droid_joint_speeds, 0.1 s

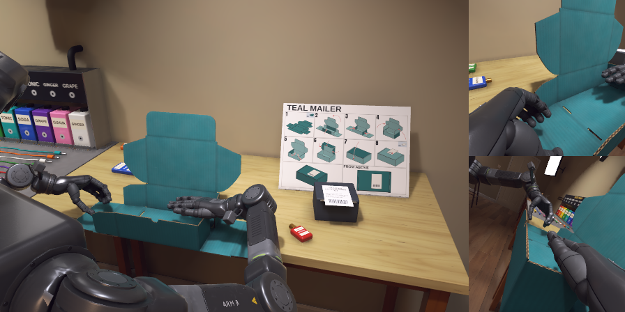R joints 58 14 -47 65 105 -74 -59, 500 47 18, -22 44 -87, 1 89 45, 25, tips 54 104 74, 26 139 102, 5 149 108, -17 145 97, -40 123 85. L joints -11 51 24 115 88 -54 13, 418 333 54, 16 -66 -73, -98 -3 -19, 47, tips 15 -16 124, 21 -78 125, 4 -78 125, -12 -77 122, -27 -79 109. Torso joints 261. Base. Camera -129 -514 608, 76 51 -40, 55 -84 -2

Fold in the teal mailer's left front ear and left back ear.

[0.00, 0.00, 0.00, 0.00, 0.00, 0.00, 0.00, 0.73, 0.000, 0.000, 0.000, 0.000, 0.000, 0.000, 0.000, 0.000, 0.000, 0.000, 0.000, 0.000, 0.000, 0.000, 0.000, -0.61, -0.18, 0.48, 0.61, -0.31, -0.10, 0.35, 0.56, 0.000, 0.000, 0.000, 0.000, 0.000, 0.000, -0.003, 0.015, 0.000, 0.000, 0.015, 0.000, 0.000, 0.011, -0.001, 0.000, 0.000, 0.000, 0.00]
